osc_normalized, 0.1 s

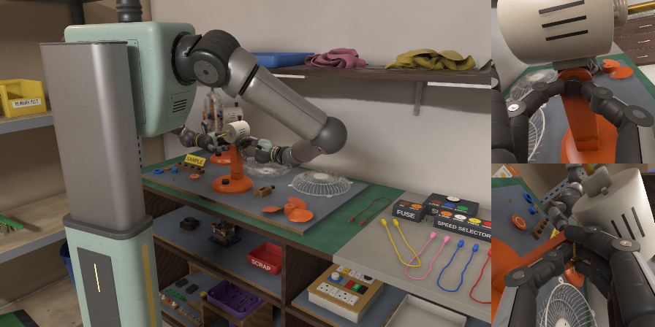R 525 -78 964, 23 97 0, 48 -11 87, 0, tips 0 -8 144, 23 1 143, 0 8 146, -23 6 147. L 551 -9 957, -18 -98 2, -95 17 -26, 14, tips 0 17 144, 23 -87 142, 0 -15 146, -23 -87 142. Base. Camera -755 -717 1369, 85 42 -31, 43 -90 -2

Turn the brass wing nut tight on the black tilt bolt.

[0.000, 0.000, 0.000, 0.000, 0.000, 0.000, 1.00, 0.000, 0.000, 0.000, 0.000, 0.000, 0.000, 0.000, 0.007, -0.006, 0.000, 0.007, -0.006, 0.000, 0.000, 0.000, 0.000, 0.000, 0.000, 1.00, 0.000, 0.000, 0.000, 0.000, 0.000, 0.000, 0.000, 0.000, 0.000, 0.000, 0.000, 0.000, 0.000, 0.000, 0.000]
